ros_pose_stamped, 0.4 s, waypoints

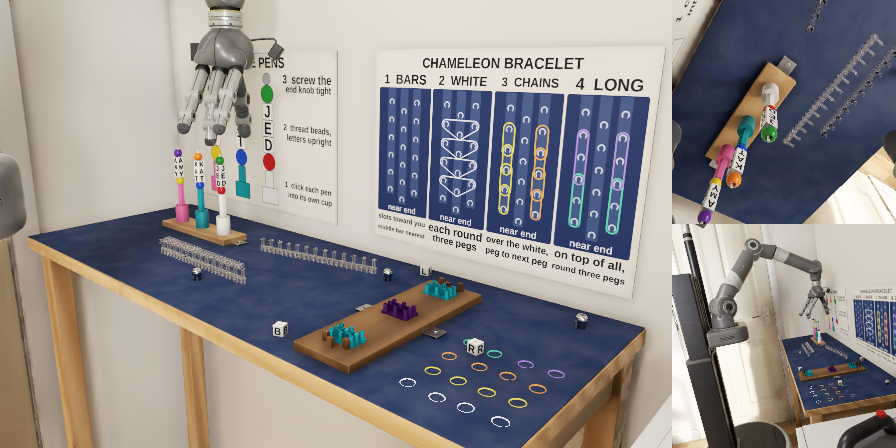R 630 103 212, -5 -2 -100, -90 -43 5, 152, tips 0 -89 176, 30 125 157, 0 87 178, -30 125 157. Base. Camera -156 -706 336, 78 57 -26, 59 -81 0
pose: {position: {x: 0.6297, y: 0.1030, z: 0.2121}, orientation: {x: 0.845, y: -0.534, z: -0.015, w: 0.019}}
gripper: {position: 0.1523}
thumb: {thumb_x: 0.0000, thumb_y: -0.0895, thumb_z: 0.1761}
index: {index_x: 0.0303, index_y: 0.1245, index_z: 0.1569}
middle: {middle_x: 0.0000, middle_y: 0.0868, middle_z: 0.1784}
ring: {ring_x: -0.0303, ring_y: 0.1249, ring_z: 0.1569}
base: {forward: 0.0000, left: 0.0000, turn_left: 0.000}

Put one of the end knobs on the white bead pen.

pose: {position: {x: 0.6197, y: 0.0973, z: 0.2152}, orientation: {x: 0.857, y: -0.514, z: -0.014, w: 0.019}}
gripper: {position: 0.1198}
thumb: {thumb_x: 0.0000, thumb_y: -0.0738, thumb_z: 0.1754}
index: {index_x: 0.0303, index_y: 0.1243, index_z: 0.1571}
middle: {middle_x: 0.0000, middle_y: 0.0674, middle_z: 0.1776}
ring: {ring_x: -0.0303, ring_y: 0.1248, ring_z: 0.1570}
